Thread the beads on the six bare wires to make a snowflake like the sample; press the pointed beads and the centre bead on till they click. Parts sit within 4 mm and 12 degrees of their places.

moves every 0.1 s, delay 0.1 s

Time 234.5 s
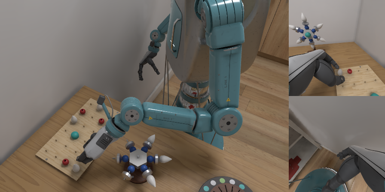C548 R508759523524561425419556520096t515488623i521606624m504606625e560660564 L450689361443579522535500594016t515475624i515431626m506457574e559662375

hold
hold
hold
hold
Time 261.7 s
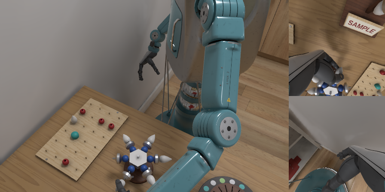C548 R508759523524561425419556520096t515488623i521606624m504606625e560660564 L483690332457532584468407519008t515468624i515437625m507455563e545639349

hold
hold
hold
L500501501500499500500
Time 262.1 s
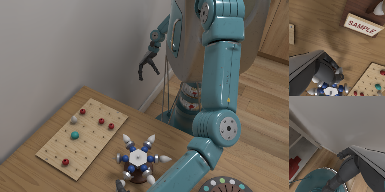C548 R508759523524561425419556520096t515488623i521606624m504606625e560660564 L483690332457532584468407519008t515468624i515437625m507455563e546639349

L501501502501499500500
L501501503
L502500504
L502500504
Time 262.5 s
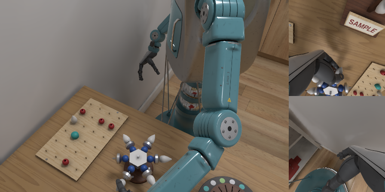C548 R508759523524561425419556520096t515488623i521606624m504606625e560660564 L483690333456532584468407518008t515468624i515437625m507455563e547640349

L502500504
L502500504
L503500504
L502500504
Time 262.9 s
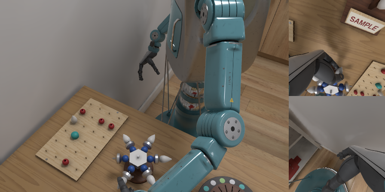C548 R508759523524561425419556520096t515488623i521606624m504606625e560660564 L484690335456532584468407518008t515468624i515437625m507455563e549641350

L502500503
hold
hold
hold
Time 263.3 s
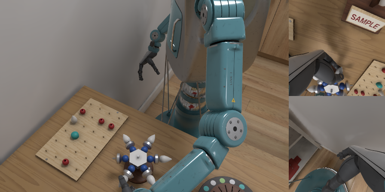C548 R508759523524561425419556520096t515488623i521606624m504606625e560660564 L485690336456531584468407518008t515469624i515437625m507455563e550641350

hold
Lt501495499i501505499
L500500501t500501500i500501500
Li500499500
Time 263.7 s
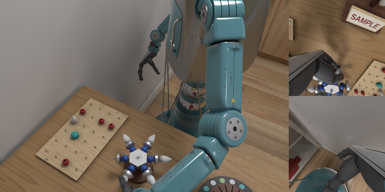C548 R508759523524561425419556520096t515488623i521606624m504606625e560660564 L485690336456531584468407518008t515469624i515437625m507455563e550641350

Lt500502500i500498500
Lt500502500i500498500
Li500498500
hold
